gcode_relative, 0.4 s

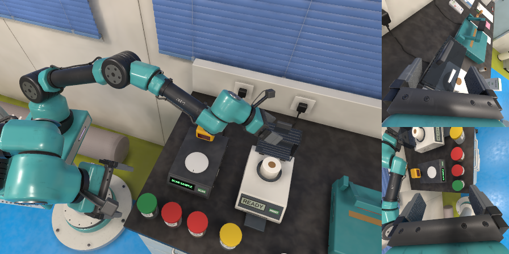R 580 -297 365, 51 32 -80, -10 -90 -42, 94. L 981 38 215, 86 -4 -51, 10 -96 25, 92. Camera 790 -511 932, -10 59 -80, 99 14 -2

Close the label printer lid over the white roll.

T1 G91 G1 X-0.1 Y0.0 Z0.0
T2 G91 G1 X-5.5 Y-26.8 Z9.5 A-0.1 B0.5 C-2.0 S92.4
